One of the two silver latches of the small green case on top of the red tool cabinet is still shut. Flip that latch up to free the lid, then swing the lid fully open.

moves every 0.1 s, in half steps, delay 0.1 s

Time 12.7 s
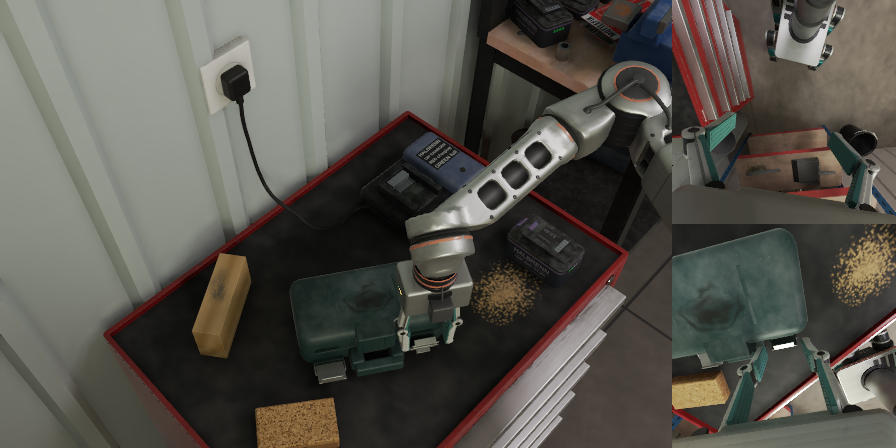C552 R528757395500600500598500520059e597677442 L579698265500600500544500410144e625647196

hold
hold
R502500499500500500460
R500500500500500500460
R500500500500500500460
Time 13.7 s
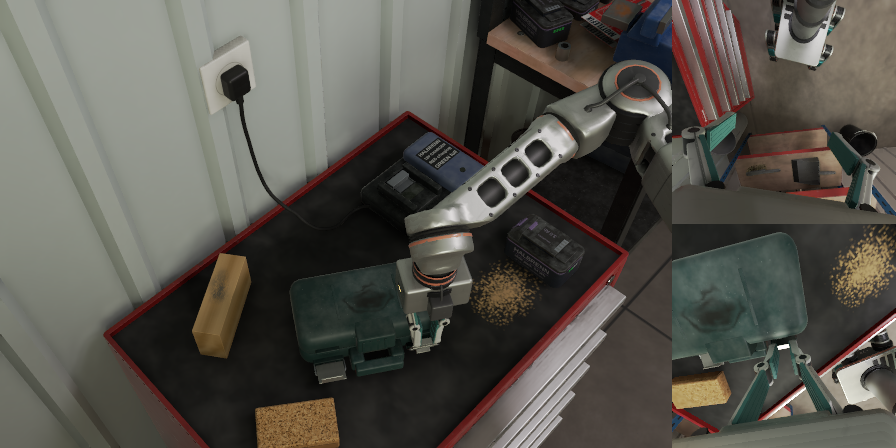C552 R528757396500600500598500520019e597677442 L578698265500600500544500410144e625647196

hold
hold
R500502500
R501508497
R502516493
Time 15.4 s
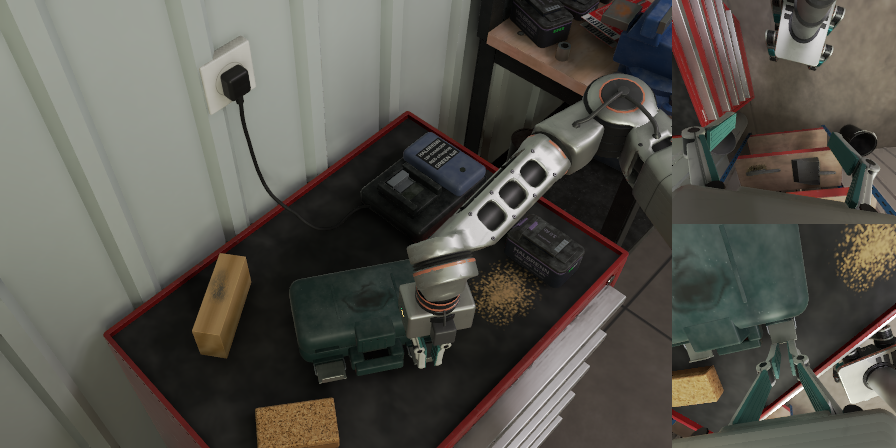C552 R529761389500600500598500520014e594682441 L578698265500600500544500410144e625647196

R408482501500500500540
R408496496500500500522e431604455
R429500500
R452500509
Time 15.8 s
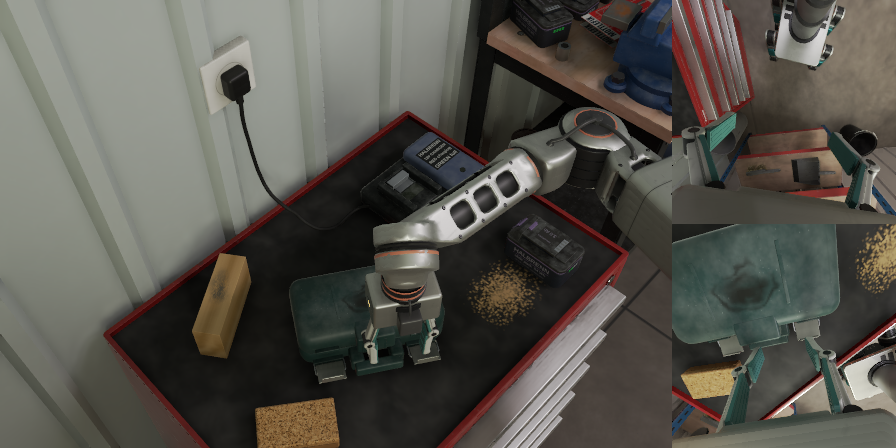C552 R515756389500600499598500520077e585697437 L578698265500600500544500410144e625647196

R475498519
R488500521
hold
hold
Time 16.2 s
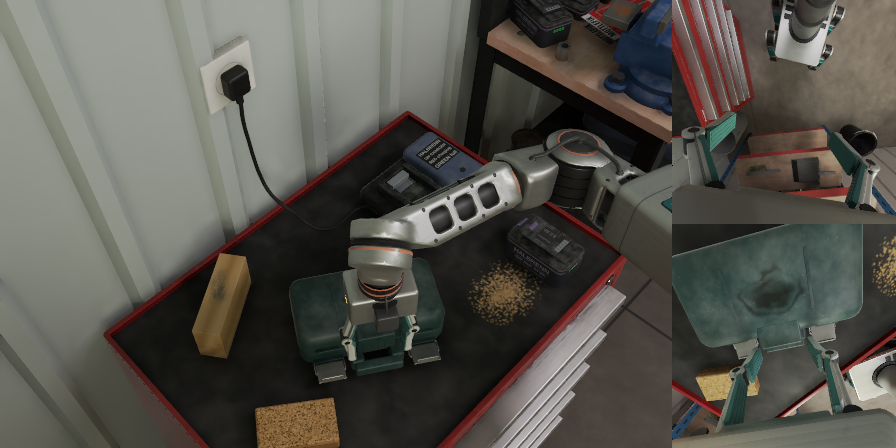C552 R509756391500600500598500520077e581701434 L578698265500600500544500410144e625647196

hold
R500500500
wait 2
R501500502
R501500502500500500484
hold
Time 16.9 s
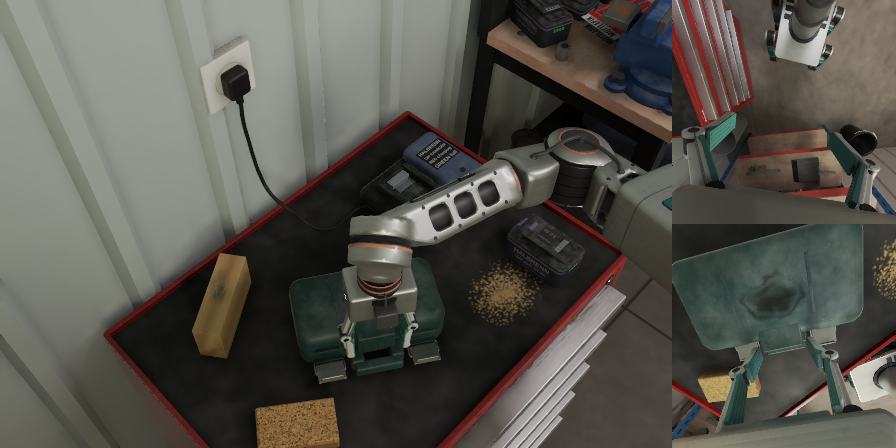C552 R509756392500600500598500520077e581701434 L578698265500600500544500410144e625647196

R501500502
hold
hold
R501490502502500499500
R499478504504500499500
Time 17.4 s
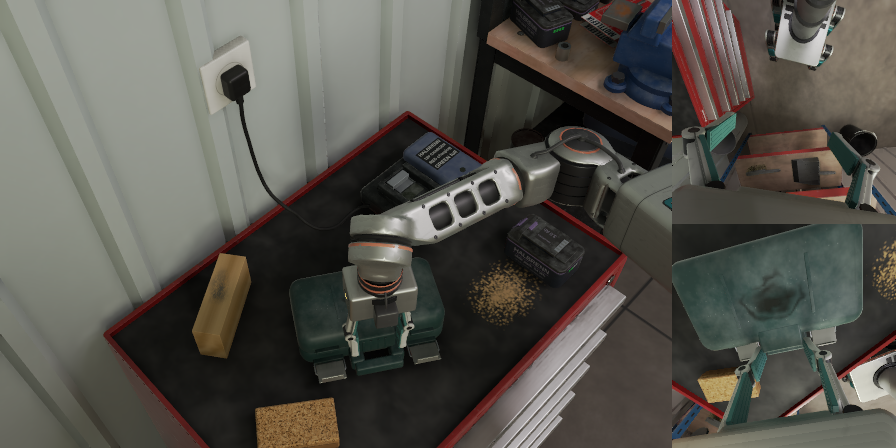C552 R509756392500600500598500520063e582700434 L578698265500600500544500410144e625647196

R499460509508500499500
R497446516513500502500
R495432525520500504500
R492424534525500507500
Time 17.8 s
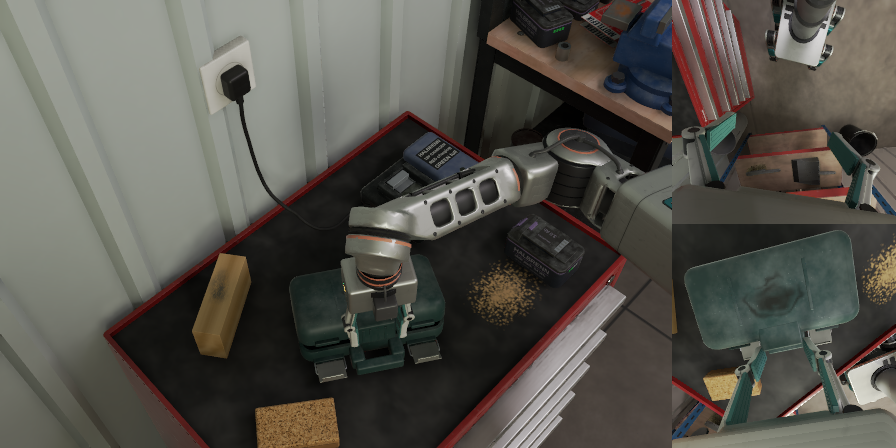C552 R509749394500600505598499520064e580700433 L578698265500600500544500410144e625647196

R488424542528498510500
R488428548526498508500e493468498
R489440552507500502500e504466507
R490450554484500495500
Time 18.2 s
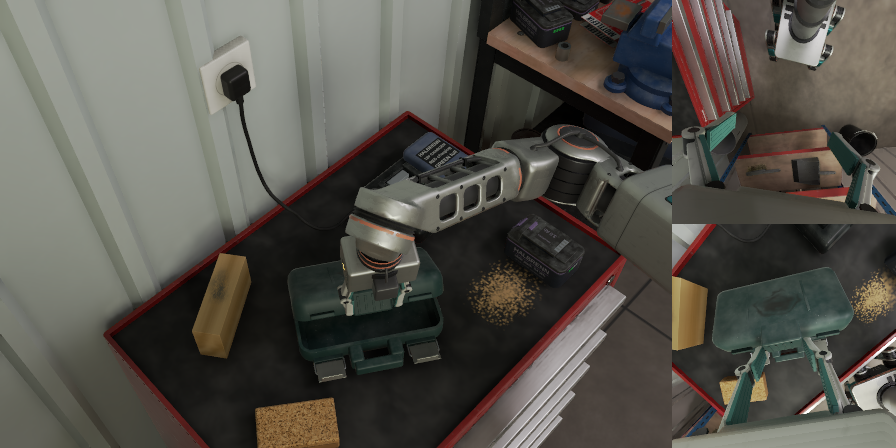C552 R507737401495598520598500521064e578697432 L578698265500600500544500410144e625647196

R489460556466500492500
R489464556457500491500
R489468558457502491500
R489472558457502491500
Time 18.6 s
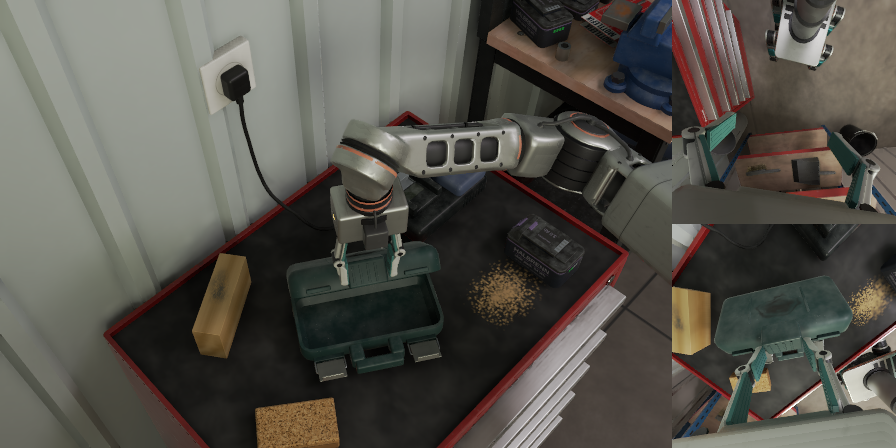C552 R505730411500600500598500521064e581693434 L578698265500600500544500410144e625647196

R488478561459500490500
R488484559461500491500
R490490547468500492500
R492496534477502495513
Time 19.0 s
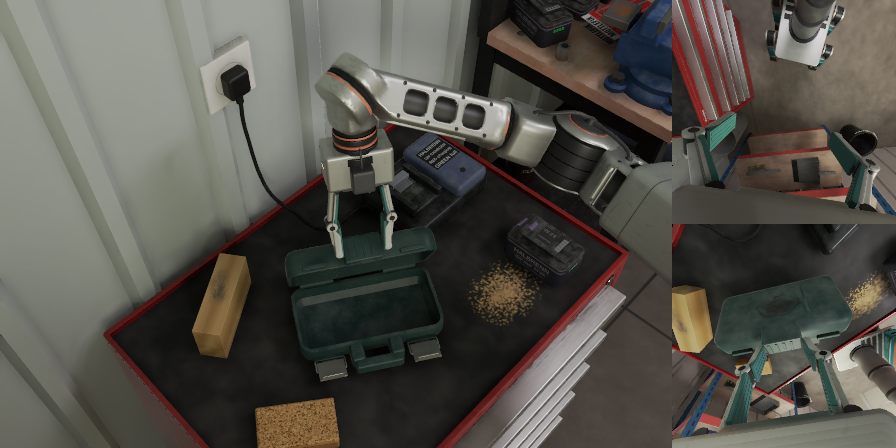C552 R503726421505596474598501521064e579692433 L578698265500600500544500410144e625647196

R495500518
R499502509
R501502502501500497500
hold
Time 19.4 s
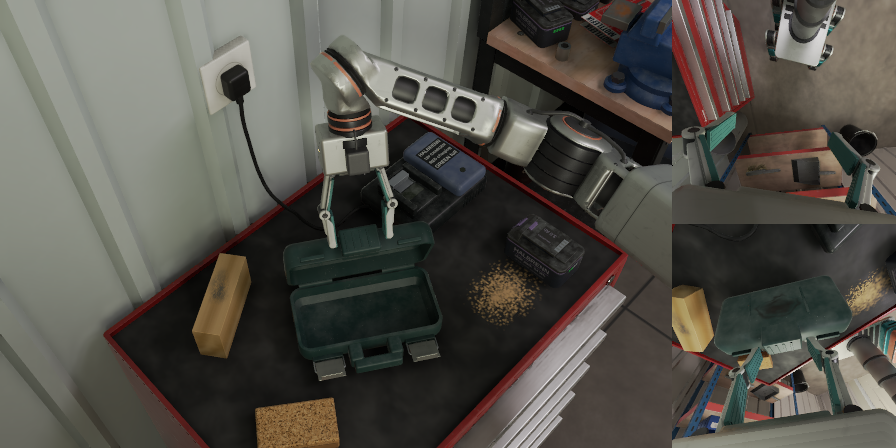C552 R502726424506594466598501520077e576691430 L578698265500600500544500410144e625647196

hold
hold
R504502480511500503500e515500514
R509508457522500503500e527502525
